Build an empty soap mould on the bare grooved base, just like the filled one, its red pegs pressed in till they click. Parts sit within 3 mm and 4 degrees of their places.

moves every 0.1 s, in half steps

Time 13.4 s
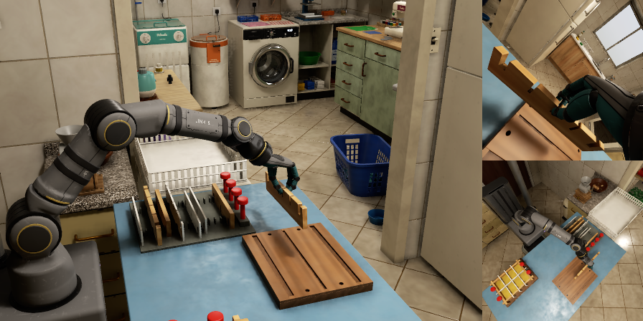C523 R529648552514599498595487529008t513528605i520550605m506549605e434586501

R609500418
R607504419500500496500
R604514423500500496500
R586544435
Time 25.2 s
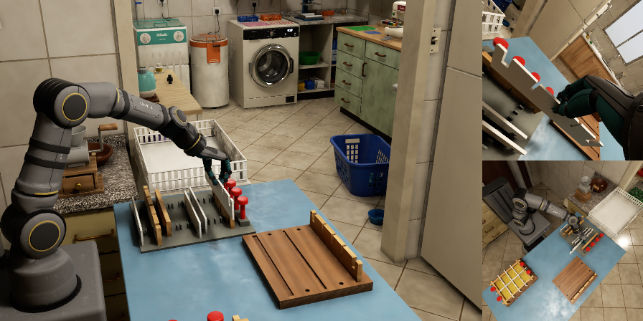C523 R485649567505600499595496530001t512533605i520547605m505547605e411573501

R616498424496502497500
R612500421
R609498418
R609500416497500499500
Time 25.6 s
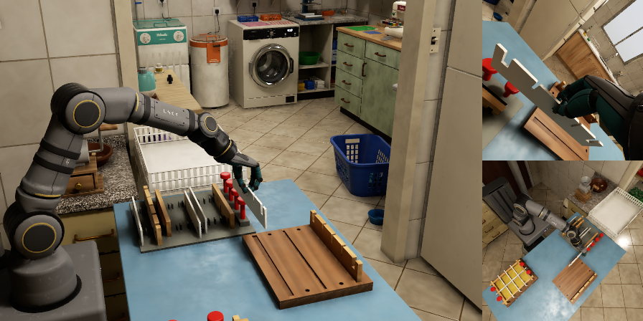C523 R505649554506600497595495529001t512533605i520547605m505547605e420576500

R606498413
R603500412497500499500
R600502411497500499500
R598506411496500497500
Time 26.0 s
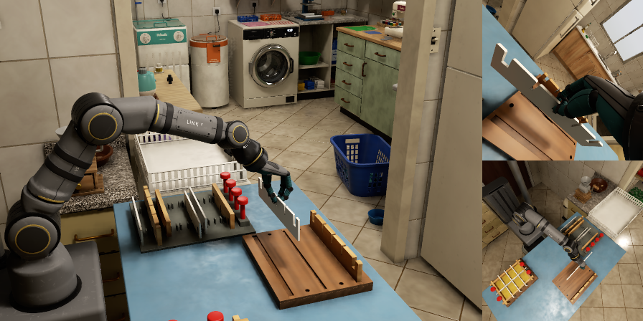C523 R523649539506600496595496529001t512533605i520547605m505547605e430581496

R587526416
R568556431
R543578453
R521584475
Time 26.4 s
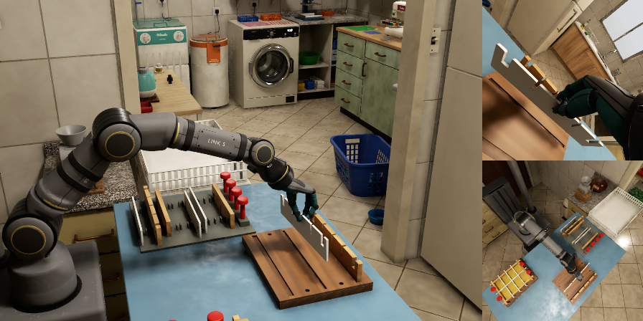C523 R536657527506600494595496530001t512533605i520547605m505547605e439588492

R509566491
R502538499
R500514500
hold
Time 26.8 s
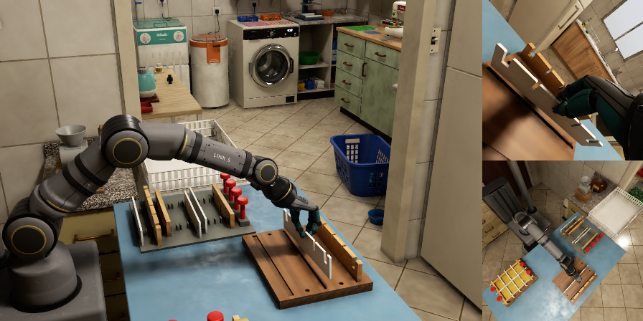C523 R537665526507600494595495530001t512533605i520547605m505547605e441591493

hold
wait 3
R497498499
hold
hold
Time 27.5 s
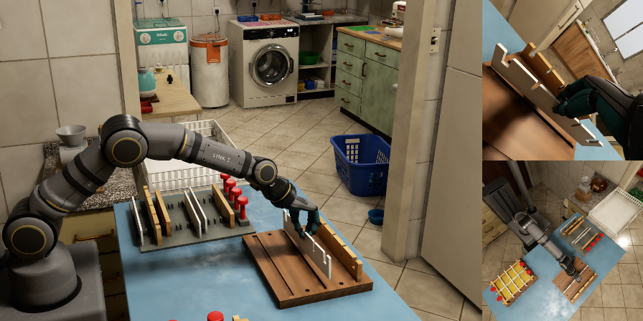C523 R537665526507600494595495530001t512533605i520547605m505547605e441591493

hold
hold
R505504502496500509500
R508510503490498519500
R511514503486496525500
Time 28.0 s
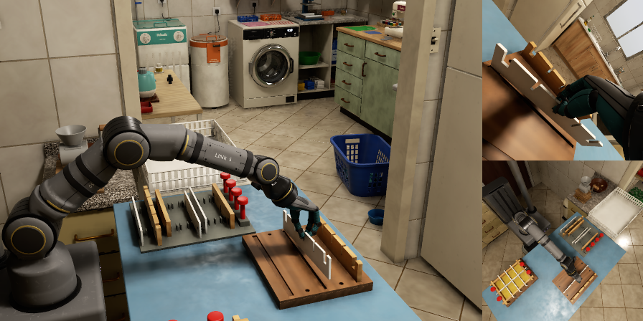C523 R537666526503600492595500530001t512533605i520547605m505547605e443593493

R509514504487496527500
R505510502491502518500
R503508501496510509500
R500504500499514503500
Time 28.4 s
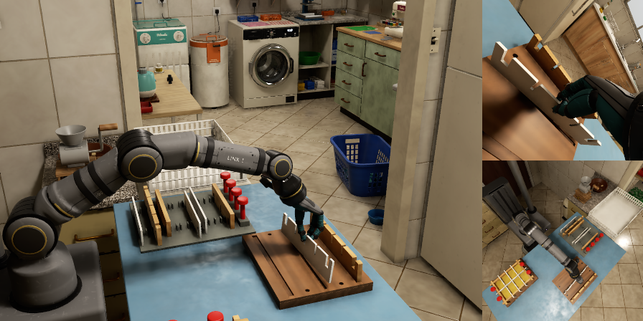C523 R538668527490599486595513529001t512533605i520547605m505548605e447600495

R499504498500516500500
R499502498503510496500
R496504497503502492500
R492504497506494486500
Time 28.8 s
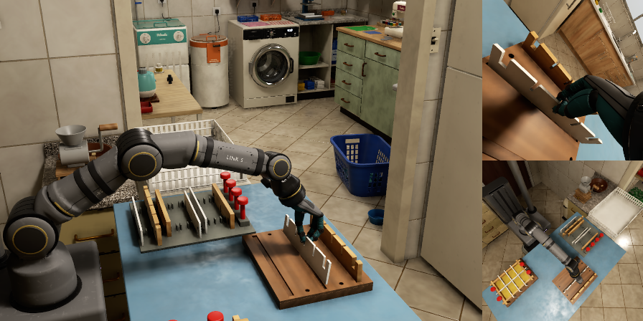C523 R538669527491599487597512523001t512533605i520547605m505548605e447599496

R487508498509490482500
R487510498513492482500
R489510497514496484500
hold
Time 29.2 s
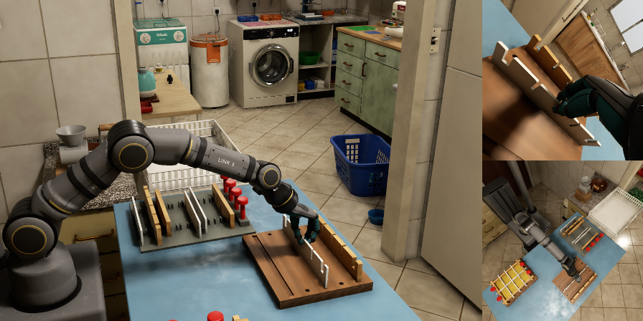C523 R536671526502600493596500527001t512533605i520547605m505548605e443594494

R496504497
hold
hold
hold
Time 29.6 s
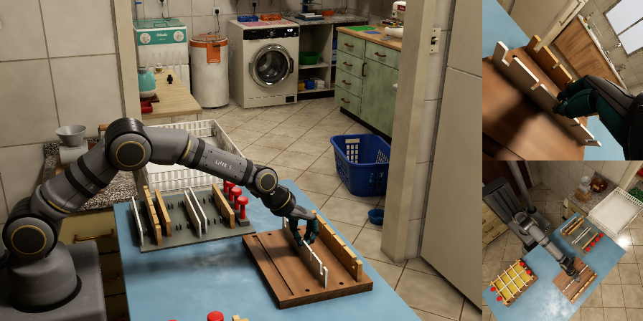C523 R536671526503600495596498527001t512533605i520547605m505548605e443593493

Rt501503499i500499500m500499500
Rt500501500i500499500m500499500
Rt500499500i500501500m500501500
Rt500498500i500502500m500502500
Rt500497500i500503500m500503500
